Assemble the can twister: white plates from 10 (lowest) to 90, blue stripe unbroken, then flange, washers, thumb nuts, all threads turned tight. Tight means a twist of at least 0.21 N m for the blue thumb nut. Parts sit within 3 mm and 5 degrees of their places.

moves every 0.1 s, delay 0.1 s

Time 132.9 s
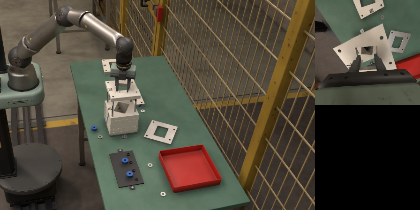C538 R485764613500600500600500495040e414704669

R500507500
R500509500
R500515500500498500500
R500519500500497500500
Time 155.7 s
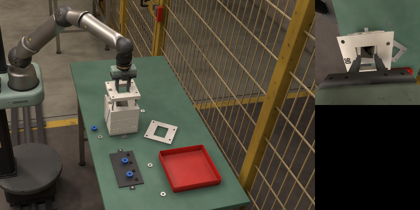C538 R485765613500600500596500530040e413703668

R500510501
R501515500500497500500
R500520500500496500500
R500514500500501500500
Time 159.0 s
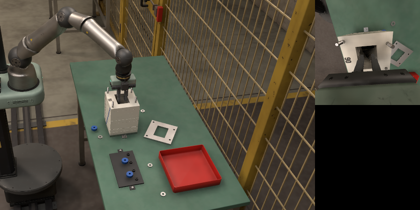C538 R485776613500600500596500530020e415705669

R500467500
R500471500
R500481500
R500491500
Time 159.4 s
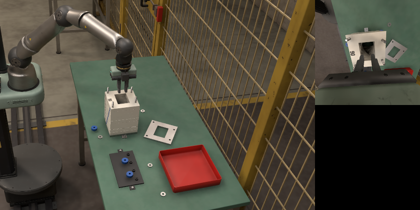C538 R485764613500600500596500530020e413703668

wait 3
R500500500
B500499500
B500496500
B500489500
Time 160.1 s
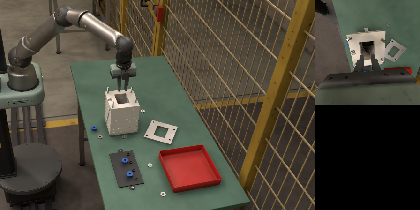C538 R485763613500600500596500530020e413703667

B500480500
B500470500
B500462500
B500455500
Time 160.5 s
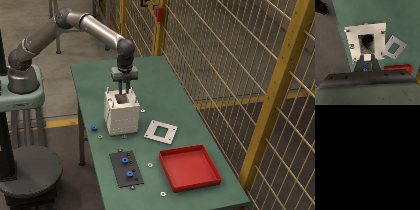C538 R488763603500600500596500530020e417703656

B500449500
B500443501
B500438501
B500435500
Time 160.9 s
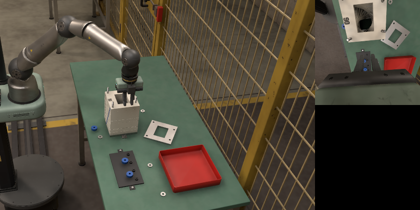C538 R495763581500600500595500530020e424703632

B500434500
B500433500
B500433500
B500435500
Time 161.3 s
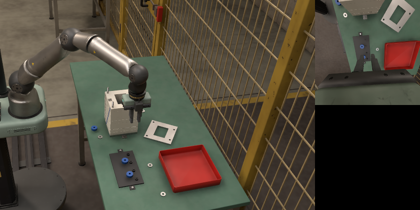C538 R504763552500600500595500530020e433703603

B500438501
B500442501
B500447500
B500453500
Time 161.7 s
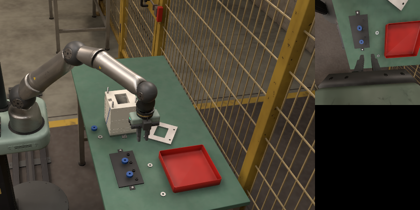C538 R513763526500600500595500530020e441703578

B499460500
B499468500
B501477500
B501486500
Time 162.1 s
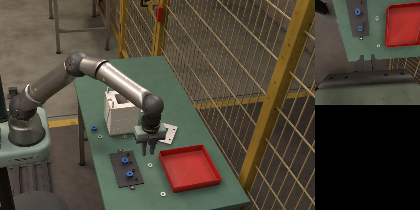C538 R517763510500600500595500530020e445703564

hold
hold
hold
hold
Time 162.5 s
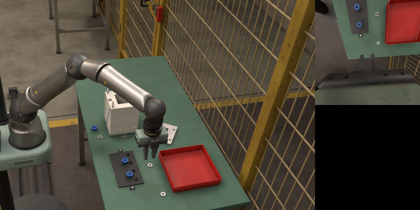C538 R518763508500600500595500530020e446703563

hold
hold
R501501508500501500500
R503502518500503500500
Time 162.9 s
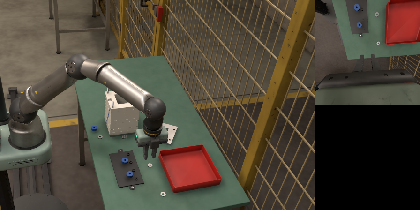C538 R518763509500600500596500529020e445703564

R506504530500505500500
R507507539500507500500
R508512545500508500500
R509516547500508500500
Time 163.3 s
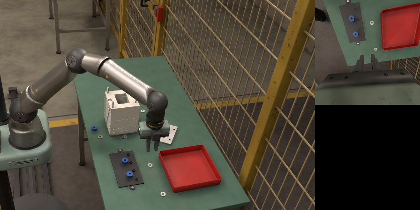C538 R521767526500600500598500520020e444700573

R509517546500508500500
R509518546500508500500
R509519547500508500500
R509519547500508500500
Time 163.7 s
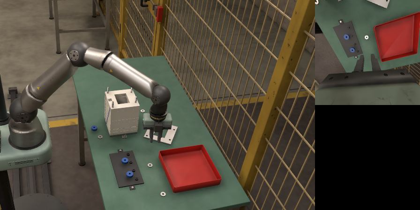C538 R525775547500600499600500507020e444700583

R508518546501508500500
R508518546501508500500
R509519546500508500500
R509519546500508500500
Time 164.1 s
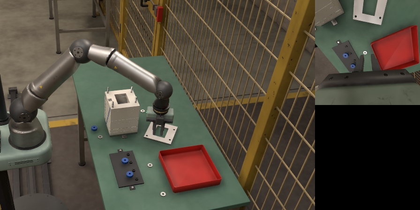C538 R529783567500600500600500494020e445703593

R509519546500509500500
R508519546500508500500
R509518546500508500500
R509519546500508499500
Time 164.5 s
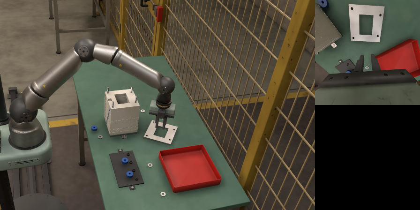C538 R533791588500600500598500481020e447708603

R508522544500508499500e506517524
R507524539501507500500e507519522
R505528527501504500500
R503530514500502500500
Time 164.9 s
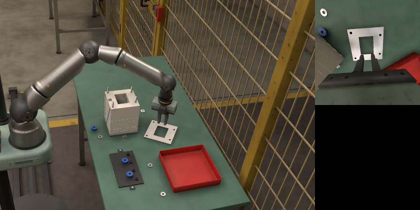C538 R536803604500600500596500472020e450716612

R501524505
R500515502
R500506500
hold
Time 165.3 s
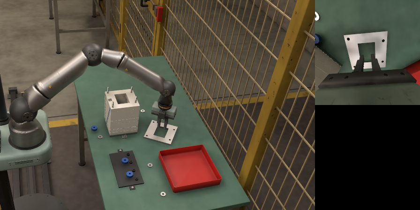C538 R536810606500600500596500471020e452719613

hold
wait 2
R499509500
R499517500
R500519500
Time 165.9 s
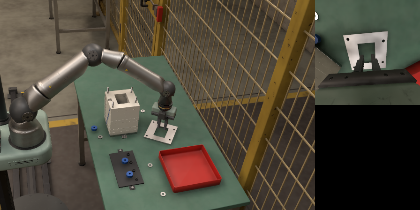C538 R536813606500600500596500471020e452720613

R500515500
R500509500
R499505500500500500518
hold
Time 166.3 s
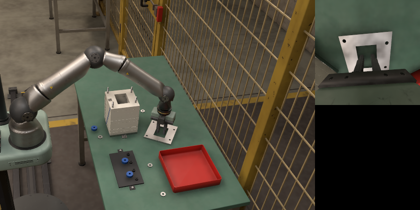C538 R536818606500600500596500471025e454722614

hold
hold
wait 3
R500491501500500500514
R500480501
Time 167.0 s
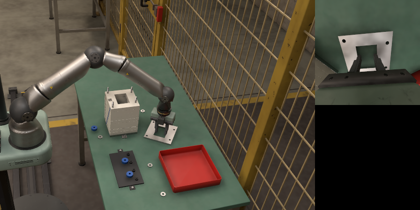C538 R535817606500600500596500471038e453722614

R499465500500499499500
R498455499500497500500
R496449500500494500500
R494447500500492500500
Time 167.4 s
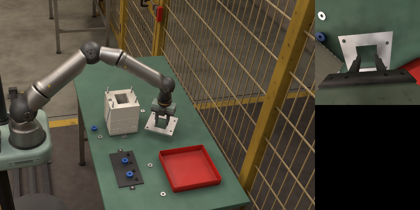C538 R534799606500600500597500476040e448714612

R493446501500491500500
R493446501500490500500
R490447502500489500500
R484450503500489500500
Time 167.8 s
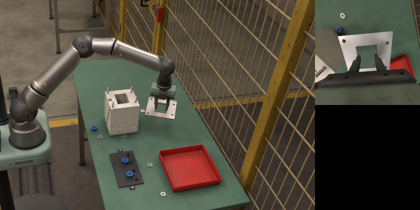C538 R531776607500600500600500491040e441704608

R473458504500489500500
R462468506500489500500
R454480507500489500500
R450491508500489501500
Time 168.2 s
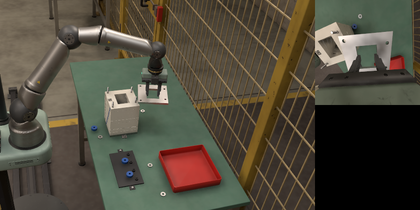C538 R515761609501600500600499508040e425692604

R447497508500490501500
R448499507500491500500
R453502507500491500500
R462505506500492501500
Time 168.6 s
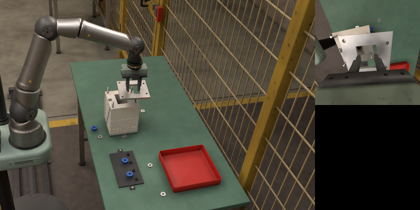C538 R493762612501600500597499523040e406682595

R475507504500494501500
R487507502500496501500
R495504501
hold
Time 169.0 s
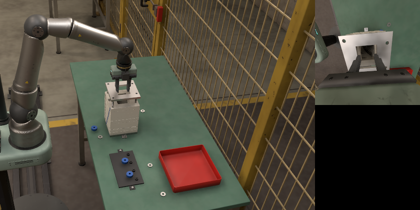C538 R485765613500600500595500530040e401680592

hold
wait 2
R500502499
R500504499
R500506500
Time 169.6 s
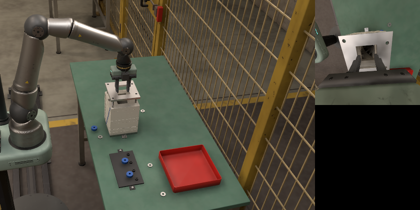C538 R485766613500600500595500530040e402681592

R500509500500499499500
R500515500500497500500
R500519500500497500500
R500514500500501500500
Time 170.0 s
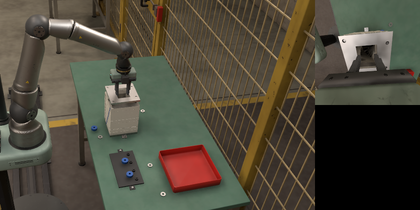C538 R485771613500600500595500531040e403681594

R500506500500505500500
R500506500500502500500
R500505500501499500500
R500503500500499500500
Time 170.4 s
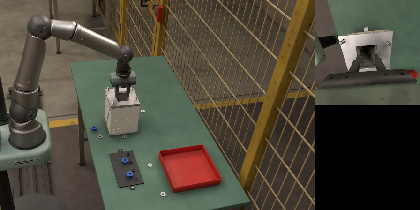C538 R485775613500600500596500529040e404682594

R500501500500499500500
hold
hold
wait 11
R500501500500500500490
